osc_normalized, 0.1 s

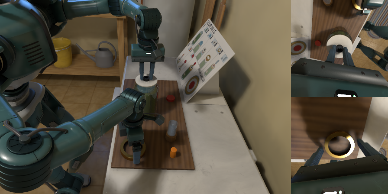R 448 -187 31, 0 0 -100, 26 -96 0, 109. L 483 3 200, 0 1 -100, -99 -12 0, 23. Base. Camera 483 -623 608, 0 78 -63, 100 3 4

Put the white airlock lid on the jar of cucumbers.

[0.000, 0.000, -0.004, 0.000, 0.000, 0.000, -0.30, 0.000, 0.000, 0.000, 0.000, 0.000, 0.000, 0.38, 0.000, 0.000, 0.000]
